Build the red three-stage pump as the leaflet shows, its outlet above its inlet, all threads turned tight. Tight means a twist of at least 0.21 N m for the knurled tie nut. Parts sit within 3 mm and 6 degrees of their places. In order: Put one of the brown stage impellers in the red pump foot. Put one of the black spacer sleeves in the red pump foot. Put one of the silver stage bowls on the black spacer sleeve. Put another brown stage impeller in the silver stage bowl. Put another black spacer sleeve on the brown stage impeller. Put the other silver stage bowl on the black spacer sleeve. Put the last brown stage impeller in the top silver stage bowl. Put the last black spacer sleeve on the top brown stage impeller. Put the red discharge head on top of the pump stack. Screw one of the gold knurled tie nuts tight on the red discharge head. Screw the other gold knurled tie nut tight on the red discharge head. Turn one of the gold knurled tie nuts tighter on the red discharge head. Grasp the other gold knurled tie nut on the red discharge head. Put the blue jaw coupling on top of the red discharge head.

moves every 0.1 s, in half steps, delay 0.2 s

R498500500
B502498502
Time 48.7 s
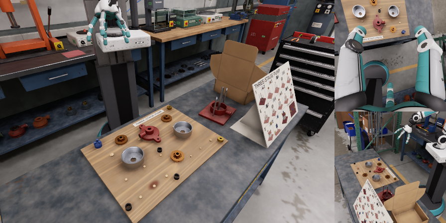C536 R438551460510589456407524527158t500410647i585472647m553573647r447573647l415472647e410458579

B508492506
B517484511
B525476516
B532469521
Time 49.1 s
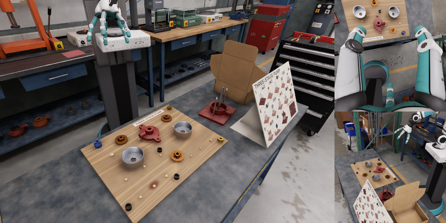C536 R439551458511589455406524525158t500410647i585472647m553573647r447573647l415472647e409458578

B538464526
B543461529
B545458530
B547457531
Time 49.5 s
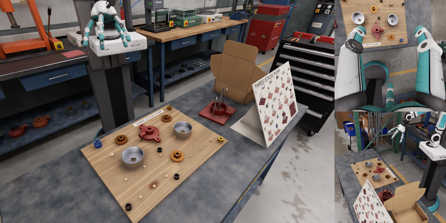C536 R442551440514589457405524519158t500410647i585472647m553573647r447573647l415472647e405458559

B547457532
B545458531
B542461529
B538465526
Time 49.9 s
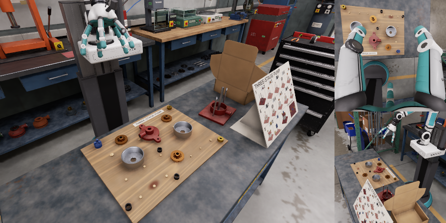C536 R449551416518589458403524510158t500410647i585472647m553573647r447573647l415472647e400458532

B532470521
B524477517
B517484512
B509491506
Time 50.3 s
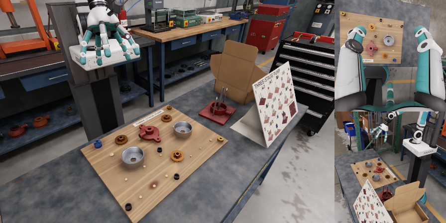C536 R456552398521589460403524503158t500410647i585472647m553573647r447573647l415472647e398458509

hold
hold
hold
hold
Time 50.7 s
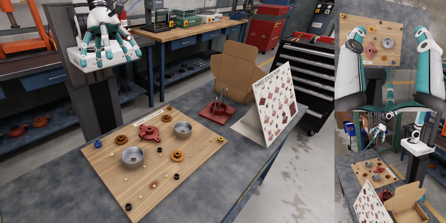C536 R457551395522589460403524501158t500410647i585472647m553573647r447573647l415472647e398458503

R499500496
hold
hold
hold
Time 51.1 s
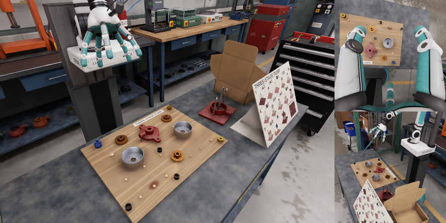C536 R457551395522589460403524501158t500410647i585472647m553573647r447573647l415472647e398458503

R506514509497482507500t500503500i497501500m498497500r502497500l503501500
R517530521495464513500t500507500i493502500m496494500r504494500l507502500
R526546531490446519500t500510500i491503500m495492500r505492500l509503500
R531556536487432524500t500510500i491503500m494492500r506492500l509503500
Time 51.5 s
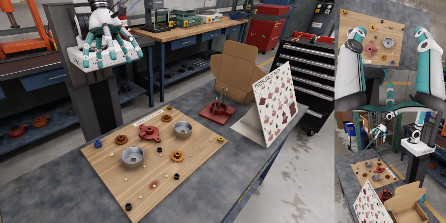C536 R459554396522589461403521491158t500412647i583473647m551571647r449571647l417473647e398458502

R534560541483426524500t500508500i491503500m494492500r506492500l509503500
R537562543483424522500t500506500i490503500m494492500r506492500l510503500
R537564543483424522500t500505500i490503500m494492500r506492500l510503500
R536564541481424523500t500506500i490503500m494491500r506491500l510503500
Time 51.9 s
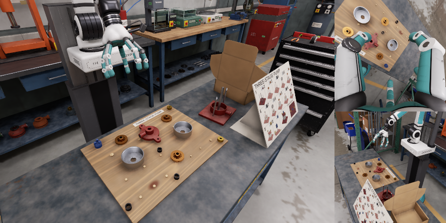C536 R466566405526590464418500442133t500425647i571477647m544560647r456560647l429477647e399458499

R537564543481422523500t500507500i490504500m493491500r507491500l510504500
R537562543483422522500t500508500i490504500m493491500r507491500l510504500
R535562543485422526500t500508500i489504500m493491500r507491500l511504500
R536562541488422527500t500508500i489503500m494491500r506491500l511503500
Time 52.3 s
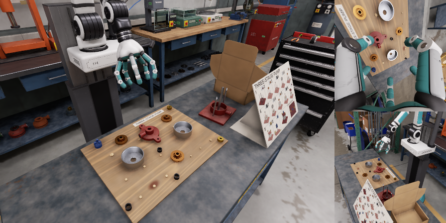C536 R475581415530590467467478408111t500433647i559481647m536550647r464550647l441481647e403457492

R538562541492422527500t500508500i489503500m494491500r506491500l511503500
R538564542492422527500t500508500i489503500m493491500r507491500l511503500
R537564543492420527500t500509500i489504500m493491500r507491500l511504500
R537562543493418524500t500510500i489504500m493490500r507490500l511504500
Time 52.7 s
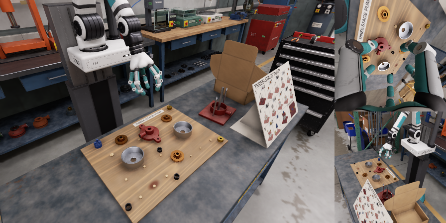C536 R484595424527593477529469410086t500443647i546485647m529539647r471539647l454485647e415458482

R537562543495418522500t500511500i494502500m497495500r503495500l506502500
R537560543495418522500t500511499i495502499m497496499r503496499l505502499
R534558541496422519500t500511499
R531554538498428517500t500506500
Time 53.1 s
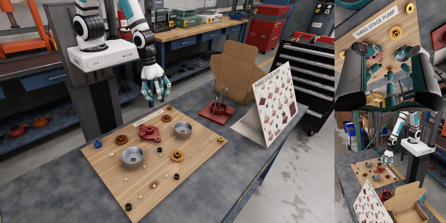C536 R492610434520597487582476447063t500456647i535489647m522530647r478530647l465489647e431463473

R523540528499444515500t500505500i499500500m499499500r501499500l501500500
R514524517501464512500t500504499i493502498m496494498r504494498l507502498
R504510509501482506500t500501500i499500500m500499500r500499500l501500500
R498502502m501501501r499501501
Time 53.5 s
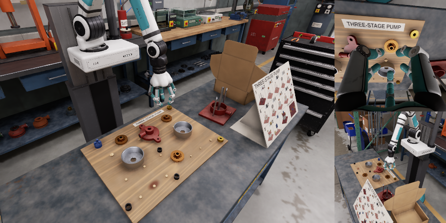C536 R499621441512599493599488493053t500465647i533490646m520528646r480528646l467490646e445470469

Ri503499501l497499501
hold
hold
hold
hold
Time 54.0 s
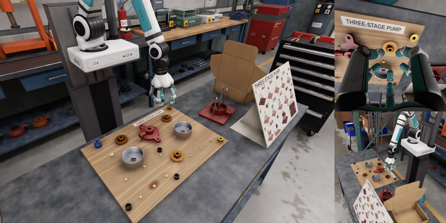C536 R499622442511599494599489497053t500465647i532490646m520528647r480528647l468490646e447471469

hold
hold
R496496501
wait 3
R500514498503498503500t500503500i497501500m497497500r503497500l503501500
R503534495504496507500t500505500i496501500m496496500r503496500l504501500
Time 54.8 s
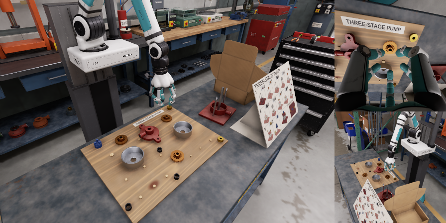C536 R499621442511599494599489497053t500465647i533490646m520528647r480528647l468490646e447471469

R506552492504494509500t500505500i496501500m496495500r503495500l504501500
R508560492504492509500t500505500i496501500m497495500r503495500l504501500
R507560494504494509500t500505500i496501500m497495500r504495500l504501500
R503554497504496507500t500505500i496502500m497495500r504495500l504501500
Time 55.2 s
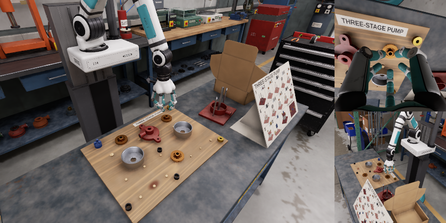C536 R500630441505600498600495501042t500470647i529491646m517523647r483524647l471491646e453476465

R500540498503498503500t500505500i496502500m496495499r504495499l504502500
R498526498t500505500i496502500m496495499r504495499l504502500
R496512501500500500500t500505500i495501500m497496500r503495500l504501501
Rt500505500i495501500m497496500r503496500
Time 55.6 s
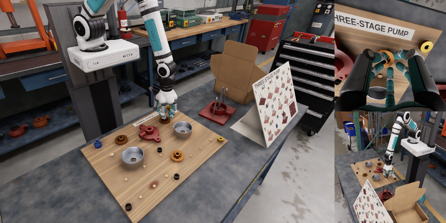C536 R502641440500600500600500503029t500477647i524492647m513518647r487518647l477492645e462486460

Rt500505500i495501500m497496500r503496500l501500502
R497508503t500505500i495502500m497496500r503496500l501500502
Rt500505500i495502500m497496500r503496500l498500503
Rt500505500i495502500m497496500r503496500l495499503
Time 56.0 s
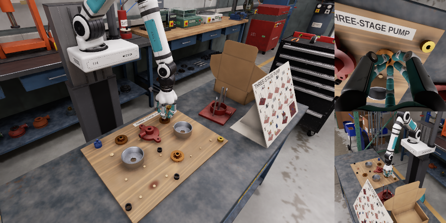C536 R502641440500600499600500503017t500483647i519494647m509513647r491513647l482494644e463486460

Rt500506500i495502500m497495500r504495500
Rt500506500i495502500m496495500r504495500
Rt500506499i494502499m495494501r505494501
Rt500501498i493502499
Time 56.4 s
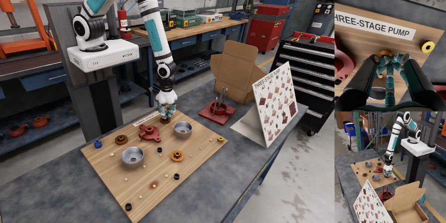C536 R502641440500600499600500503007t500488648i514496647m507509648r493509648l482496644e463486460

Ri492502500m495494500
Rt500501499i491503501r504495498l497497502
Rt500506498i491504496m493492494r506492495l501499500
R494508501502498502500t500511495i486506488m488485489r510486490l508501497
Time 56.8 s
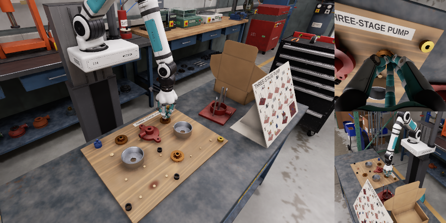C536 R502641440500600499600500503005t500488647i511496650m507508651r495507651l481495645e463486460

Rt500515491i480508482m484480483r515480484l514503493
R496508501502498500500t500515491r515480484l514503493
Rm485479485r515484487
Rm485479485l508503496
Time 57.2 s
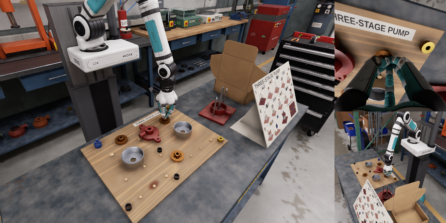C536 R502642440500600500600500504000t500492646i509497648m505507650r495502648l487495642e463487460

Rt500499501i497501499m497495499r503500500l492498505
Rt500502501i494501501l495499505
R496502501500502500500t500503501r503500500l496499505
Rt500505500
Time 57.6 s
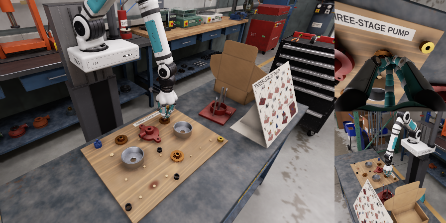C536 R502642440500600500600500505001t500491646i510498649m506509652r495503649l487495642e463487460

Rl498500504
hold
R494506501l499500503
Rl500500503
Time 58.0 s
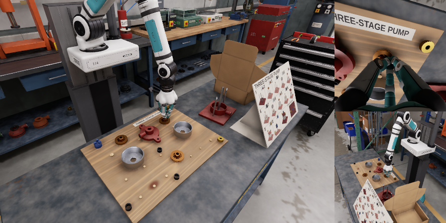C536 R502641440500600500600500504002t500492649i510498651m506510652r495505650l487495644e463487460

R496504501t500500498i495500497m497494496r502499498l506502503
R496486501t500496498i501498495m501499494r498504496l503501503
R494466501t500494498i506496497m502501494r496507496l498500503
R491444496496502493500t500492499i507497497m504505496r492512499l495499500
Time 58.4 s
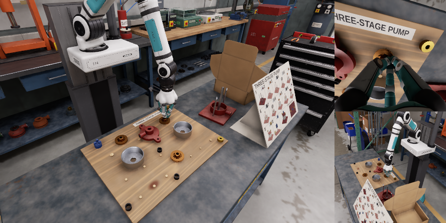C536 R502641440500600500600500504003t500491648i510498651m506511652r496505650l489496646e463486460

R484432491493502485500t500490500i509497498m505507498r492512499l492498498
R478450486493502487500t500489500i510497499m506509500r493511500l490497499
R479476482496500493500t500489500i511496500m507509500r493509499l488497499
R489492486t500490500i511496500m507509500r493509500l489497500
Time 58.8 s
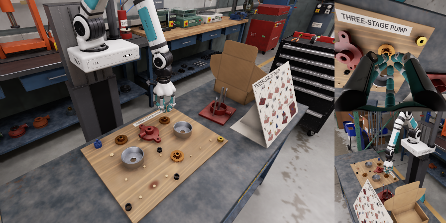C536 R500629439506600496600494503022t500480647i518494647m511515647r489515647l483494647e455478463

Rt500493500
R496498501
Rl498499500
hold
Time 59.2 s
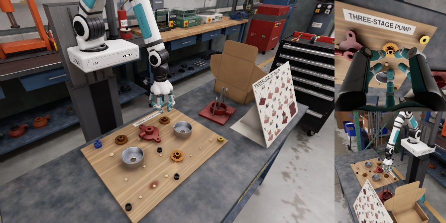C536 R498628436508600495600492503045t500469647i529490646m518525647r482525647l471491647e451475463

hold
R502516500501494504500t500502500i499501500m499498500r501498500l502501500
R503536497504488507500t500505500i496502500m497496500r503496500l505502500
R503552497504484509500t500505500m497496500r503496500
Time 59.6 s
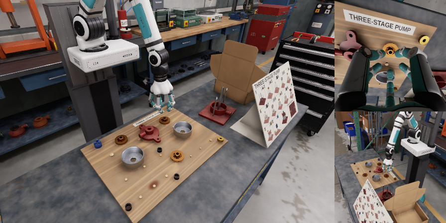C536 R498628436508600495600492504047t500468647i530490646m519525647r481525647l470490647e451475463

R503556497504484509500t500505500i495501500m496496500r503496500l505502500
R502546500504490507500t500505500i495501500m496496500r503496500l505501500
R498532500t500505500i495501500m497495500r503496500l505501500
R496514499t500505500i495502500m497495500r504495500l505502500
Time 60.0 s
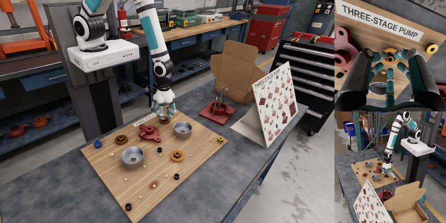C536 R499639436501600499599499515035t500474647i525492647m515521647r485521647l476492647e459484459

Rt500505500i495502500m497495500r504495500l505502500
R498498500t500505500i495502500m496495500r504495500l505502500
Rt500505500i495502500m496495500r504495500l505502500
Rt500505500i495502500m496495499r500500499l506502500
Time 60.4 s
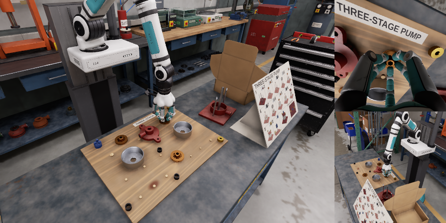C536 R499642436500600500599500515023t500481647i520494647m511516647r488516647l481494647e462487457

Rt500500499i495502500m499499499l501500500
Rt500504497i495501497m495494496r505493496l506502496
Rt500509495i489503493m491487492r509487493l513504492
Rt500511495i488504492m490486491r510486492l515505491
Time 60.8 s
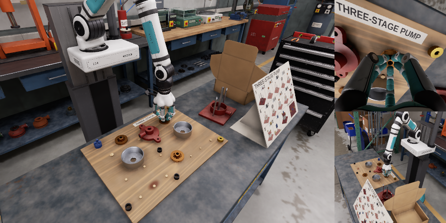C536 R499642436500600500599500515020t500483647i516495648m510514648r489515647l483495648e462487457

Rr509488493
Ri488504493
Rl515505492
R498496498t500511494i487504492m490486490r509487491l515505491
R498478500
R505456503r510487491l515505491
R523440509496500491500m492490493
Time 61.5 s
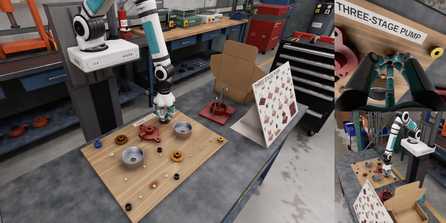C536 R499642436500600500599500515016t500484647i515495646m510513647r491513647l485495647e462487457

R544430514492502481500t500507496i488504493m492489492r508490492l513504492
R560432521490506476500t500508495i487505492m491488491r509489491
R571442525490506474500t500509495i486505491m490487490r509488491l515505491
R578448525492506475500
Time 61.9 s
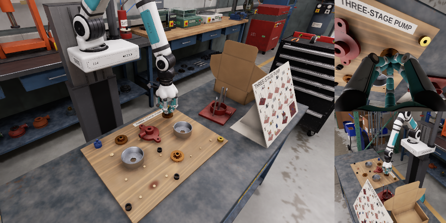C536 R505630438507600496599493515007t500488645i513495645m507509645r493509645l488496645e456479463

R580452527497506478500
R582456526500504482500
R582458526500504484500
R582458526501506485500
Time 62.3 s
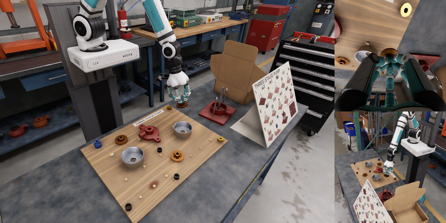C536 R523619443525596490597476511007t500488645i513495645m507509645r493509645l488496645e453474471

R582458526504506491500
R584458526506504501500
R586458525509504510500
R584460526511506520500
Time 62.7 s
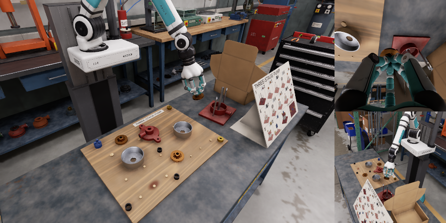C536 R542610449533594490594467506007t500488645i513495645m507509645r493509645l488496645e456475475

R580462525510506526500
R573468522508504527500
R566474518508504525500
R553482517505504521500
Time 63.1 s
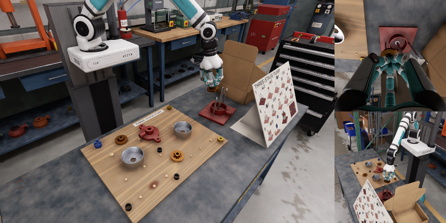C536 R561602454519598495598481501007t500488645i513495645m507509645r493509645l488496645e466484476

R538494512504502516500
R522500507502502510500
hold
hold
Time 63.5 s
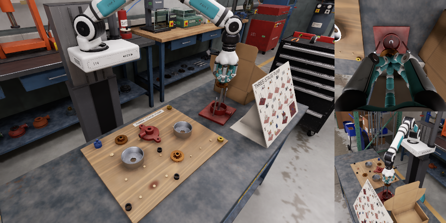C536 R573599458502600499600498498007t500488645i513495645m507509645r493509645l488496645e478499476

hold
hold
hold
hold
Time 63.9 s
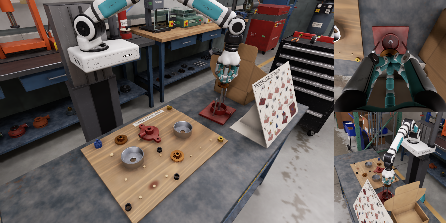C536 R574599458500600500600500497007t500488645i513495645m507509645r493509645l488496645e480501476

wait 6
R498504500
R500510502500502500500
R498512502
R498512500502502500500
R496512499
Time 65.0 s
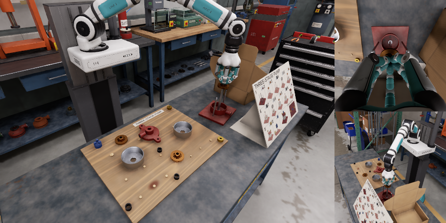C536 R575601459500600500600500496007t500488645i513495645m507509645r493509645l488496645e480502476

R496510499
R496510501
R496508501
R496504501
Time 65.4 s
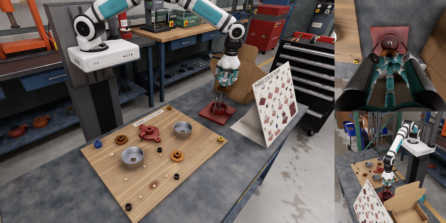C536 R575604458500600501600500495007t500488645i513495645m507509645r493509645l488496645e481503476

hold
hold
hold
R496518501
R496540501
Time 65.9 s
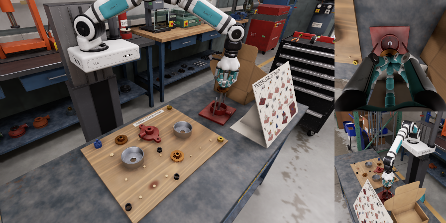C536 R575605459500600501600500495007t500488645i513495645m507509645r493509645l488496646e481504476

R496554501
R496564501
R496572501
R496570501
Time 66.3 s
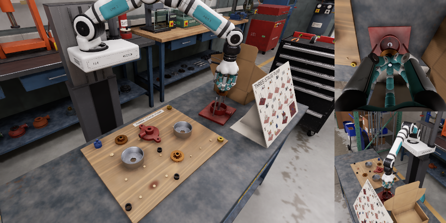C536 R575612459500600500600500495008t500488645i513495645m507509645r493509645l488496646e483507476

R496562501
R496552501
R496538501
R496526501
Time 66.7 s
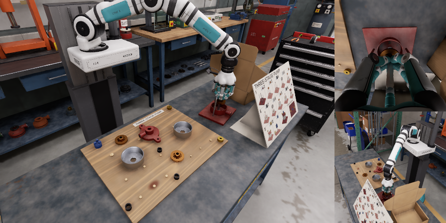C536 R575625459500600501600500495008t500488645i513495645m507509645r493509645l488496646e486515475

hold
R496508501
hold
hold
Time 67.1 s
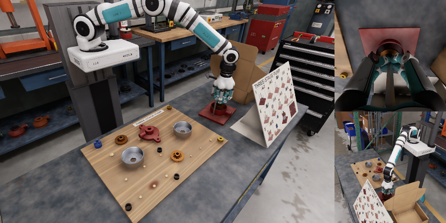C536 R575630459500600500600500495008t500488645i513495645m507509645r493509645l488496646e487517475

R498504498500488500500
R499502496500478500500
R500502498
R500502500500504500500
R500502502500528500500
